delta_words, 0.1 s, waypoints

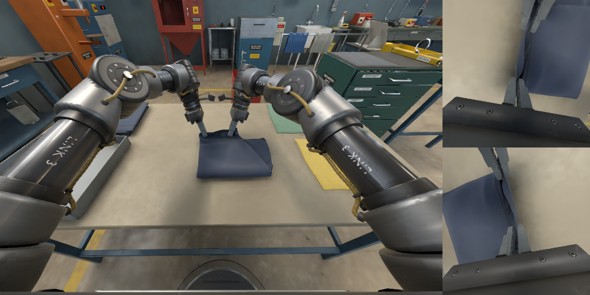R 42 428 524, -30 92 -26, -4 26 96, 8. L -75 427 518, 32 92 -24, 5 -27 -96, 4. Base. Head 0 45. Camera 1285, 0 71 71, 100 0 0

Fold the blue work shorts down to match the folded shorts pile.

R left 1 down 4 away 3 tipaway 0 close 2 L down 4 away 3 tipaway 0 open 1 B500500501
